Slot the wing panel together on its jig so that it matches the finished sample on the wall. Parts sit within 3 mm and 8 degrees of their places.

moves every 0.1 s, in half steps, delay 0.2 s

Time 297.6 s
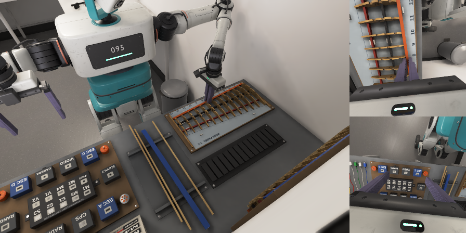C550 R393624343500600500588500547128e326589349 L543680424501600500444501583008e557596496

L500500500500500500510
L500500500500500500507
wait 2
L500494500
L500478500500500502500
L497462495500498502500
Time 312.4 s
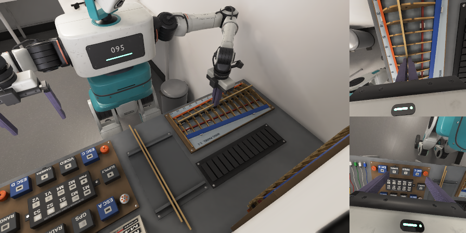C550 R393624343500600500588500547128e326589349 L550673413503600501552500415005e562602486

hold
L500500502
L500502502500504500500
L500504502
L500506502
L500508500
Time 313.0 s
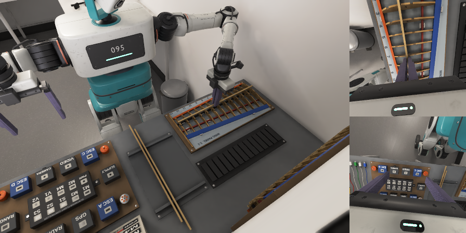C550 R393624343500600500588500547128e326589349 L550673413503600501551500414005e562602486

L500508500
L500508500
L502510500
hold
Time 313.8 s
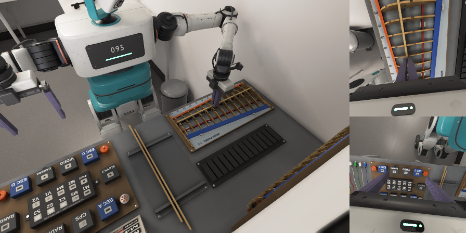C550 R393624343500600500588500547128e326589349 L550675413502600501551500414005e562602487

L500488500502498498500
L500490500500496498500
L500496498500498500500
L501500496500502500500
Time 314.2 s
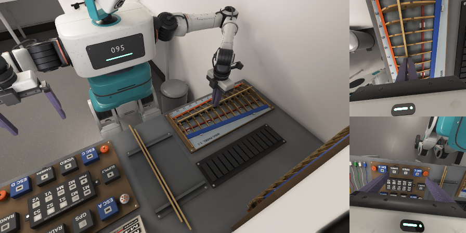C550 R393624343500600500588500547128e326589349 L550674414503600502551500414005e562602486

L498504498
L498506500
L500508500
L500508500
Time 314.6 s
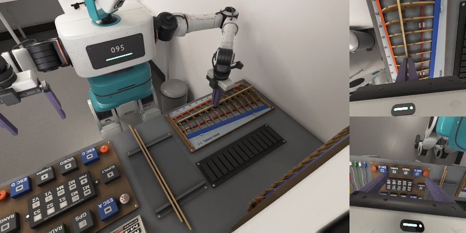C550 R393624343500600500588500547128e326589349 L550674413503600502551500414005e562602486

L500510500
L502512502500500500500
hold
hold
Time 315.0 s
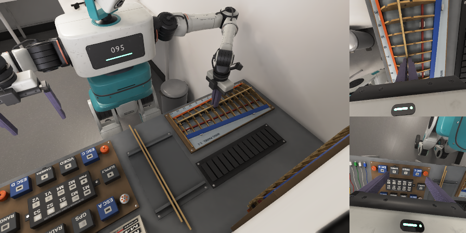C550 R393624343500600500588500547128e326589349 L550675413503600501551499414005e562602486

hold
L500500500
L500492500
L500490500500498500500
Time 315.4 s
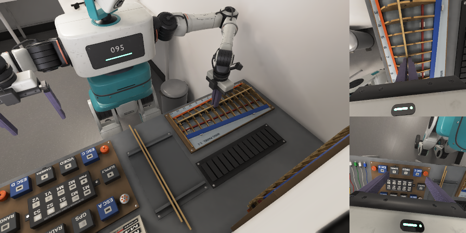C550 R393624343500600500588500547128e326589349 L550675413503600501551499414005e562602486

L500492500
L500496500
L498500500500502500500
L498504500
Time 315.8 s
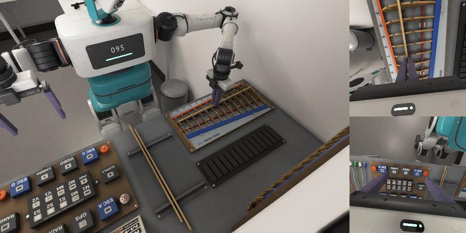C550 R393624343500600500588500547128e326589349 L550673413503600501552499415005e562602486

L500506500
L500508500
L500508502
L500508502
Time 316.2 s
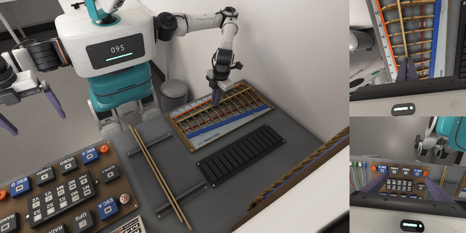C550 R393624343500600500588500547128e326589349 L550674413503600501551499414005e562602486

L500508500
L498508500
hold
hold
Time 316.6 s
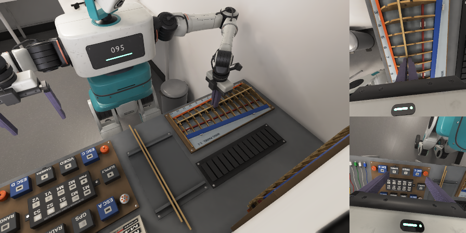C550 R393624343500600500588500547128e326589349 L549676413504600502551499414005e562602486

L500502500500500502510
L500502500500500502508
hold
hold
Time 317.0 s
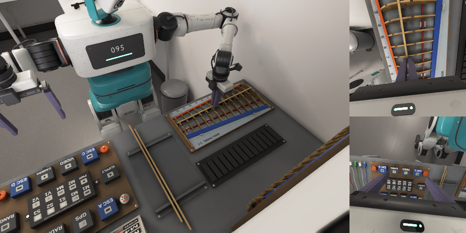C550 R393624343500600500588500547128e326589349 L550676413504600502551500414005e562603486

hold
hold
L498498500
L498484498500502500500
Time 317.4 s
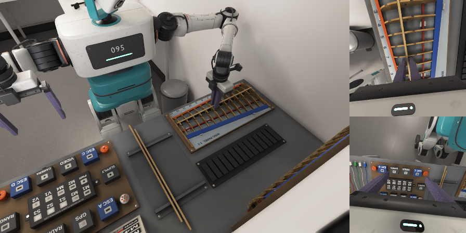C550 R393624343500600500588500547128e326589349 L549676413503600501551500414013e562602486

L493470493500504500500
L475472474500514500500
L454482453500526500500
L431492432500540502500
